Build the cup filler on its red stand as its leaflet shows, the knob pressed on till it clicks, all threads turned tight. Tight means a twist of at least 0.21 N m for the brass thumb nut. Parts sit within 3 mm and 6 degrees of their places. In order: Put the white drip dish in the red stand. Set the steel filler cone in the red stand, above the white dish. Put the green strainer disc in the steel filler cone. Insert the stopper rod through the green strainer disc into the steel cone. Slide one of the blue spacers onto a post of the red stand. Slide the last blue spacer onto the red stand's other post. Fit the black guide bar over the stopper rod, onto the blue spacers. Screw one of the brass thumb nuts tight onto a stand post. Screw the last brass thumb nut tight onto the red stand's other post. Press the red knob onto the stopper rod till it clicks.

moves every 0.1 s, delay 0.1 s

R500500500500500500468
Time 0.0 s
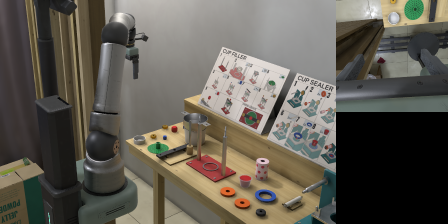C524 R459685756500600500559500419110e456616666

R501503500
R503507501
R506518502500502500500
R508532504500503500500
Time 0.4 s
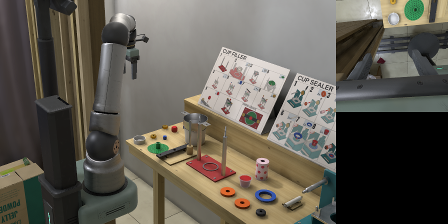C524 R460689757500600500558500419078e456616667

R510542504500504500500
R510547504500506500500
R509550504500507500500
R508550504500507500500
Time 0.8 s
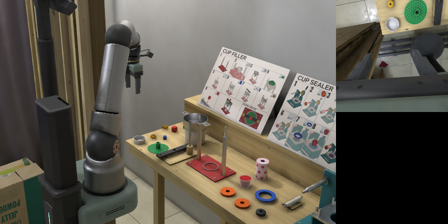C524 R464709758500600500551500414078e459620674

R508550503500507500500
R507550502501507500500
R506550502501507500500
R505550502500507500500
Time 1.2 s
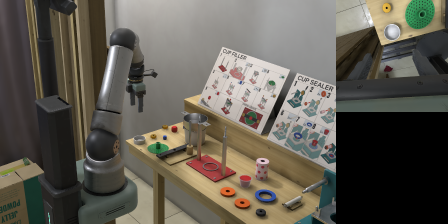C524 R468732759500600500541500409078e462626682

R504549502500506500500
R504547502500505500500
R503538501500503500500
R501527500501502500500
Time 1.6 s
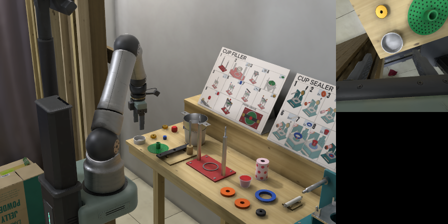C524 R469752760500600499534500406078e464635692

R500514500
hold
hold
hold
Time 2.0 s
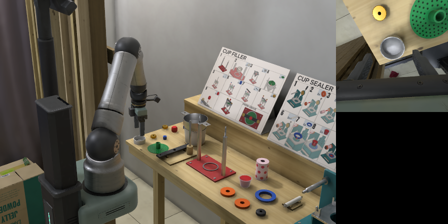C524 R469756760500600500533500406078e464636693

R500501500
R500510499
R500518499499500499500
R500522500
